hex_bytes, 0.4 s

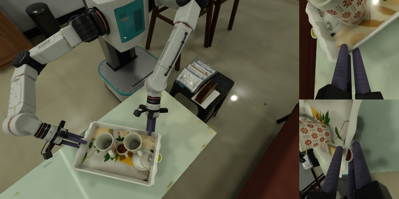R -345 665 158, 67 73 -11, -51 34 -79, 28. L -20 670 209, -12 72 -68, -78 35 51, 14. Camera 742, -3 86 51, 100 3 0

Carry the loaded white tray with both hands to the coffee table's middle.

876BBD7198A47A873BD77A3B94D9BA8F981973EFFF
